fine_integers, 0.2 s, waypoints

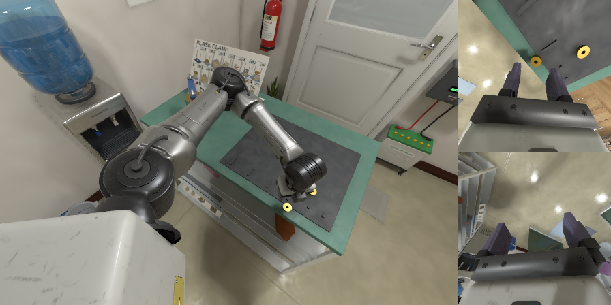R 479 -336 300, 0 0 -100, 0 -100 0, 94. L 398 311 107, 6 11 -99, 100 2 6, 46. Base. Head 83 53. Camera 169 74 674, 7 60 -80, 99 -12 0
47921,-33563,29963,31398,2,13,9400,39794,31085,10684,-21678,-22139,-1847,4648,0,0,0,14498,9198

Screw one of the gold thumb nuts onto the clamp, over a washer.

47877,-33551,29933,31408,4,12,9400,40848,29043,7883,-21749,-22126,-1908,4648,0,-1,-1,14482,9198
